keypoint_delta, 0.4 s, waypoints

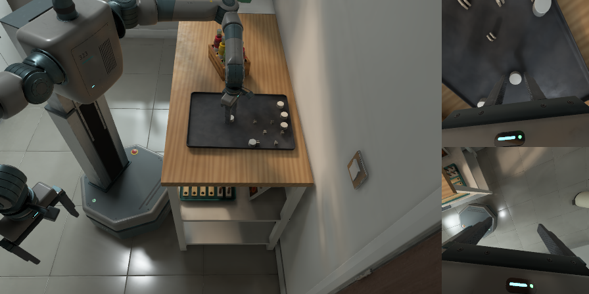R -403 790 287, 0 100 0, -45 0 -90, 128. L 85 1061 955, 0 100 0, -49 0 -87, 49. Base. Camera 1941, 3 80 59, 100 -4 0

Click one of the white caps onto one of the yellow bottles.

R500500500500500500500500500 L500500500524500542477499458 B500500500
